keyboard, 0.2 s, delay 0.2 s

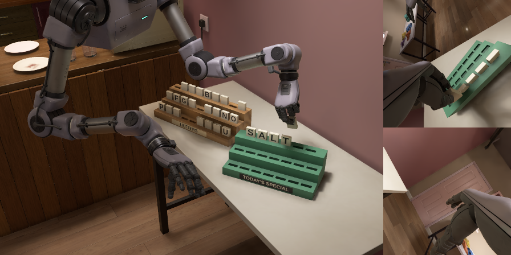R -49 751 893, 12 79 -60, 70 -49 -51, 96, tips 15 -12 123, 26 105 124, 5 106 125, -16 106 122, -40 102 103. L 316 753 1284, 38 92 6, 51 -27 82, 7, tips 15 -35 125, 21 -58 126, 5 -58 126, -12 -42 56, -28 -39 51. Base. Camera 965, -2 52 86, 100 4 0

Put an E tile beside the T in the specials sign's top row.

L> d3 f18 s6 x7
